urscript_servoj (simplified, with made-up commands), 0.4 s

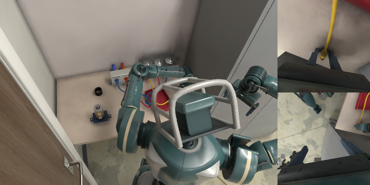R joints 146 53 -106 125 -52 98 -76, 301 -202 317, 9 -5 -99, 57 82 1, 110. L joints 91 11 -110 73 94 -62 19, 543 10 14, 13 -12 -98, 68 73 1, 35. Torso joints 386. Base. Camera -319 84 1107, 57 16 -81, 27 -96 1
right: servoj([2.5470, 0.9248, -1.8433, 2.1812, -0.9091, 1.7018, -1.3307])
right: rq_move(0)
left: servoj([1.5941, 0.1978, -1.9238, 1.2760, 1.6349, -1.0792, 0.3238])
left: rq_move(175)
set_torso([0.386])
set_base([0.000, 0.000, 0.0000])

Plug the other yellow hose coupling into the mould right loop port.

right: servoj([2.5459, 0.9216, -1.8436, 2.1775, -0.9089, 1.7020, -1.3316])
left: servoj([1.5925, 0.1932, -1.9261, 1.2678, 1.6405, -1.0828, 0.3184])
left: rq_move(254)
set_base([0.000, 0.000, -0.0001])
